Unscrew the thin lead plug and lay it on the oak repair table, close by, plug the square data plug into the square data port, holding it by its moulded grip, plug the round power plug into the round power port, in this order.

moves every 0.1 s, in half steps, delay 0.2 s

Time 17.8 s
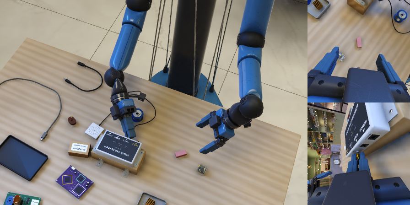C555 R505857462529535411453586519008e510809586 L565842454442582497495501600094e611803534

R499504502516498541500
R499504502519500545500
R499504502519500547500
R499504502519498547500
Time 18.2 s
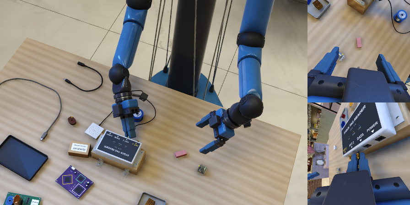C555 R505858462516553417431566529008e510809588 L565842454442582497495501600094e611803534

R499504502520498550500
R498504503522498556500
R496504503526498560500
R496506503531498572500
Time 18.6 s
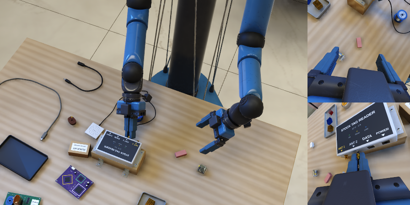C555 R504858463491567427412529537008e510809585 L565842454443582497495501600094e611803534

R494504503535498581500
R494502503536498584500
R494502503536498584500
R494500503536498584500
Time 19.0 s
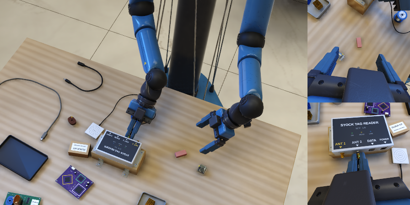C555 R503858463450566444414465537008e514808573 L565842454443582497495501600094e611803534

R494498503535498577500
R496498503528500557500
R499500502517500535507
R499500502507498516500
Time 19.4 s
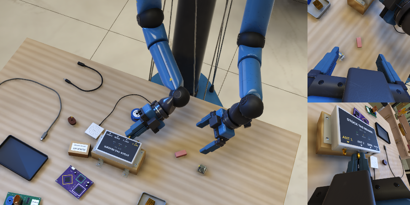C555 R502857464419540457448417522008e522803557 L565842453442582497495501600094e611803534

hold
hold
R501500498499500493500
R501504498491500475500
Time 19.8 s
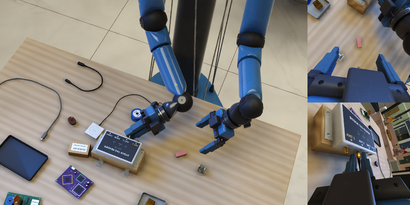C555 R501857464416535458454413519015e523802556 L565842454443582497495501600094e611803534

R503506499481500453500
R503506499473500430500
R504504500465500414500
R507502499460500407500
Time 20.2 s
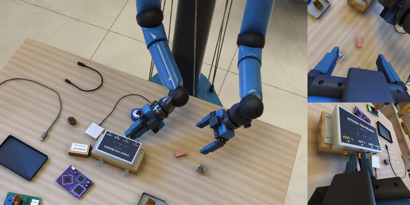C555 R502859464432556452428437530015e518806565 L565842453442582497495501600094e611803534

R509500496459500404500
R509498496465500414500
R506498497471498429500
R506498497473498437500
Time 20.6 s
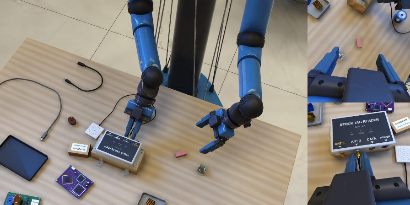C555 R504859463478571433408508538015e511809582 L565842454442582497495501600094e611803534

R505498498475500443500
R504498497479500447500
R503498499480500450500
R504498500481500453500
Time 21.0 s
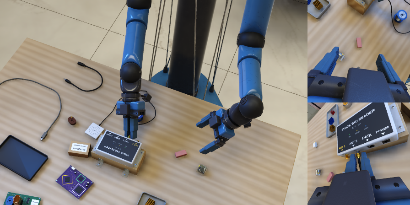C555 R505858463508560420422553532015e510809587 L565842454442582497495501600094e611803534

R504498500482500454500
R504494497481500455500
R503494499484500463491
R500496500491500479500
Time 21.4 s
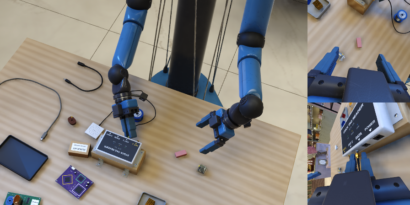C555 R505858462526542413446581523015e510809587 L565842454442582497495501600094e611803534

hold
R503498499498500499500
hold
hold
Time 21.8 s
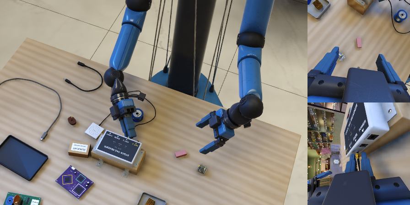C555 R505857462529535411454587519015e510809586 L565842454443582497495501600094e611803534

hold
hold
R500500500503500504500
R499502502508500518500
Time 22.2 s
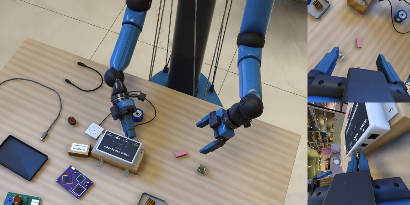C555 R506857462529535411454587519008e510809586 L565842454442582497495501600094e611803534

R499504502513500535500
R499504502518500542500
R499504502519500545500
R499504502518498546500
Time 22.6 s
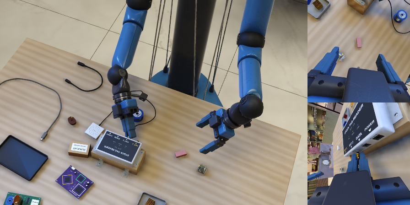C555 R505858462519549415436572527008e510809588 L565842454442582497495501600094e611803534

R499504502518498549500
R496504503521498553500
R496504503525498555500
R496504503527498563500
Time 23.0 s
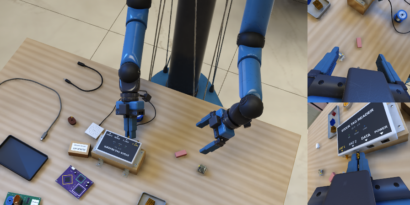C555 R504858463497565424415538536008e510809586 L565842454442582497495501600094e611803534

R495504502530498574500
R494502503535498581500
R494500503538498585500
R494500503538498585500
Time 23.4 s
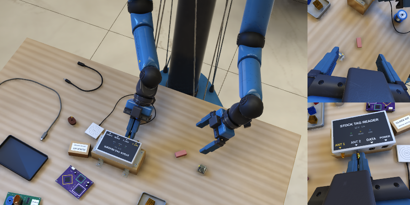C555 R503858463458569441410479538008e513808576 L565842454443582497495501600094e611803534

R494498503536498584500
R495498502533498573500
R497498501524498552500
R499498502516498529500
